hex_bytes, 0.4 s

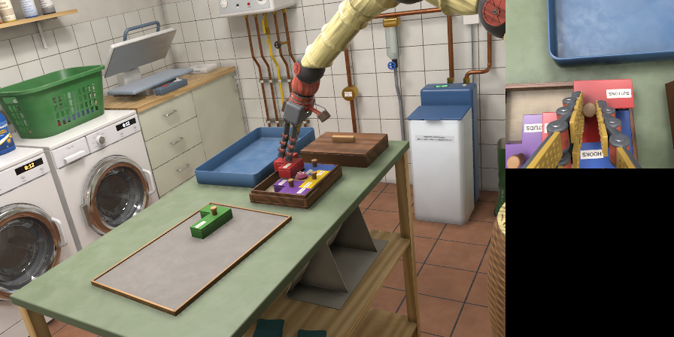R 16 525 1486, -33 91 26, 55 -4 83, 15. Camera 629, -6 35 93, 98 17 0

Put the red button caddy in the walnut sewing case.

7CC7FD874800800800FFF
